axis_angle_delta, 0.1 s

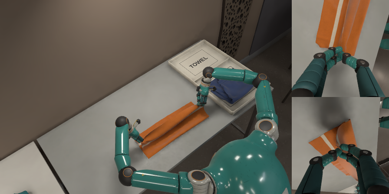R 531 -192 897, -10 32 -94, -91 35 22, 0, tips 0 -5 143, 12 7 145, -12 3 143. L 546 264 895, -11 -32 -94, -96 -22 19, 0, tips 0 1 143, 12 -3 148, -12 1 146. Base. Camera -257 657 2367, 55 -32 -77, -57 -82 -7

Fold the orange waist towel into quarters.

right position: 1.8 0.0 -1.1; rotation: -0.38 0.46 -0.80 1.9; thumb: 0.0 1.4 -0.8; index: 0.0 -1.2 -0.5; middle: 0.0 -0.7 -0.4
left position: 1.9 -0.1 -1.3; rotation: 0.57 0.48 0.67 1.5; gripper: 0.0; thumb: 0.0 -2.2 -1.5; index: 0.0 2.4 -1.4; middle: 0.0 1.9 -1.2
base: 0.0 0.0 0.0
